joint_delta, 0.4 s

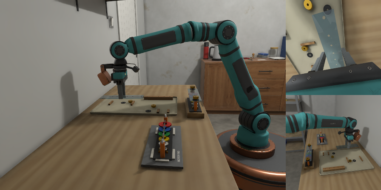R joints -6 22 79 0 79 20, 872 87 889, 0 0 -100, 23 97 0, 52. Camera 871 1058 1160, -10 -96 -27, -99 12 -5

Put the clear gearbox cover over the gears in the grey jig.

R426479519502501337490
